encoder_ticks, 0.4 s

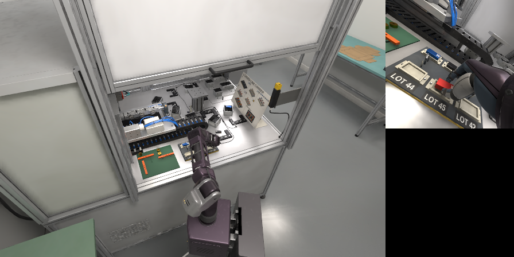R joints 115 70 120 76 -64 -54 -108, 150 -689 53, 21 4 -98, 53 -85 8, 7, tips 13 26 104, 13 54 107, 6 38 54, -9 36 48, -18 35 44. Torso joints 730. Base. Camera 49 358 1252, 11 -71 -69, -99 -15 0
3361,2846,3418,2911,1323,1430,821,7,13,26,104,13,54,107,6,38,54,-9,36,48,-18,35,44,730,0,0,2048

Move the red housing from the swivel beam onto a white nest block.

3365,2837,3418,2933,1348,1444,818,0,14,34,103,15,44,103,6,38,54,-9,35,48,-18,35,43,730,0,0,2048
